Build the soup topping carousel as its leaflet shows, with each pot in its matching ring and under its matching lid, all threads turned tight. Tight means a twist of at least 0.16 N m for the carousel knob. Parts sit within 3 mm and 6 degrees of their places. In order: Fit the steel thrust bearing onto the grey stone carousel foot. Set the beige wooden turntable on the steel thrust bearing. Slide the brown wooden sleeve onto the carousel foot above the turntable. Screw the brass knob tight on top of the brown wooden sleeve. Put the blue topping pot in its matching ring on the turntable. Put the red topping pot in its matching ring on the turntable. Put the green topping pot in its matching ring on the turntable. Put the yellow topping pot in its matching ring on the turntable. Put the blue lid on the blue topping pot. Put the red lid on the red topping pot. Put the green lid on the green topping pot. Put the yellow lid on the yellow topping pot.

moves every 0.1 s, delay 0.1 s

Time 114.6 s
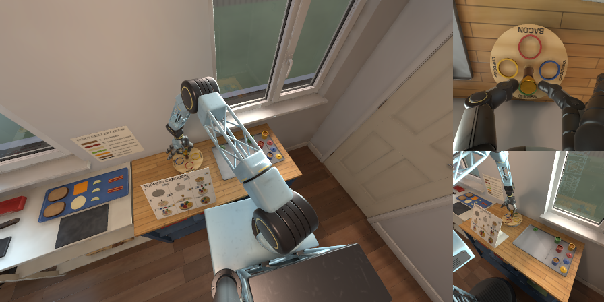C556 R418751420500600500410500456038t500469676i530625657m500529678r470625657e475591377

R500500500499446500500
R501500500499447500500
R501500500500448500500
R500500500500449500500
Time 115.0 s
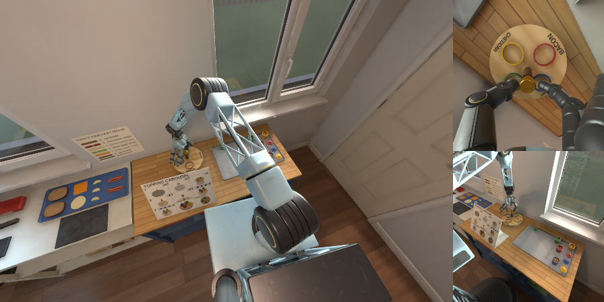C556 R418751420500600500466500406037t500469676i530625657m500529678r470625657e483594382

R500500500500450500500
R500500500499451500500
R501501499499451500500e528518516
R500501499500453500500e538529521
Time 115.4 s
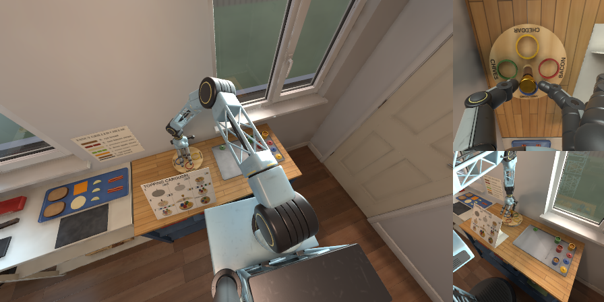C556 R418751420501600500536500407037t500469676i530625657m500529678r470625657e490598387

R501501501500469501500
Re515511507
R499499500500499500500
R499500498
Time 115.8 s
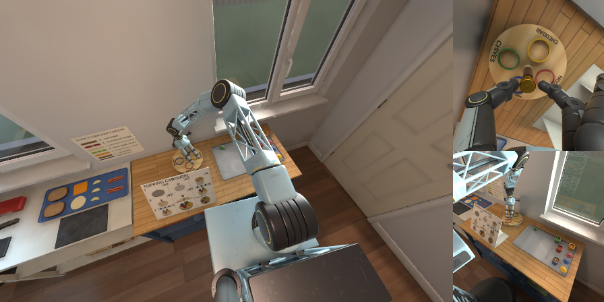C556 R418751421500600500574500432037t500469676i530625657m500529678r470625657e501606393

hold
Rt500504500m500496500
R500500500t500506500m500494500
hold
